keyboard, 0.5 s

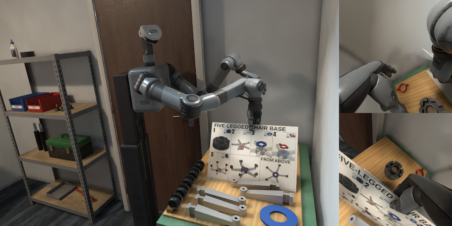R 375 467 1176, -22 87 -45, 37 50 78, 0, tips 17 38 124, 24 53 125, 6 53 125, -13 40 67. L 441 319 1351, 1 100 -2, -96 1 28, 96, tips 17 13 122, 29 -106 123, 6 -107 125, -18 -107 121. Base. Camera 1545, -3 28 96, 99 10 0

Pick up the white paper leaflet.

R> a20 r21 s42 thumb 5 26 -18 index -1 -15 -9 middle 0 -13 -8 ring 0 0 -4
